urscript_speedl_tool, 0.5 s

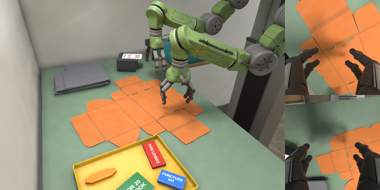R 63 439 981, 0 100 1, 34 1 -94, 120, tips 18 -68 147, 18 67 147, -18 67 147, -18 -67 147. L 138 476 713, 0 100 0, -100 0 -7, 80, tips 18 52 147, 18 -44 145, -18 -44 145, -18 44 145. Base. Camera 540, 0 54 84, 100 0 0

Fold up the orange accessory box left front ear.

speedl(in_tool([-0.138, 0.179, 0.058, 0.00, 0.00, -0.36]), a=5) # right
rq_move(10) # right
set_thumb([0.000, 0.000, 0.000]) # right
set_index([0.000, 0.000, 0.000]) # right
set_middle([0.000, 0.000, 0.000]) # right
set_ring([0.000, 0.000, 0.000]) # right
speedl(in_tool([0.000, 0.001, 0.000, 0.00, 0.00, -1.95]), a=5) # left
rq_move(155) # left
set_thumb([0.000, -0.031, -0.027]) # left
set_index([0.000, 0.020, -0.023]) # left
set_middle([0.000, 0.020, -0.023]) # left
set_ring([0.000, -0.020, -0.023]) # left
set_base([0.000, 0.000, 0.000])
